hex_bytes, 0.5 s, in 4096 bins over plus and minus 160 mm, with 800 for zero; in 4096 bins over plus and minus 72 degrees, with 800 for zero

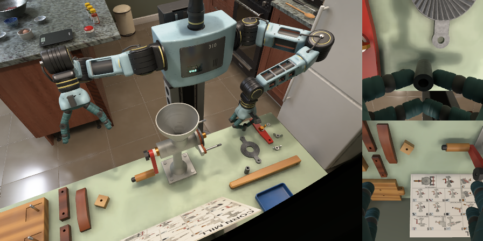R -321 540 439, 19 87 -46, 92 0 38, 112, tips 19 -66 131, 19 66 131, -19 66 131, -19 -66 131. L 234 800 649, -1 100 0, -93 -1 -37, 14, tips 19 16 108, 19 -14 109, -19 -6 108, -19 7 108. Base. Camera 832, -4 76 65, 100 5 0

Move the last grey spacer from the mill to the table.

8018057FD8008008000008008008008008008008008008008008008007F4804876800800800CFC8008518108007AA81F8007B681980084D819800800800
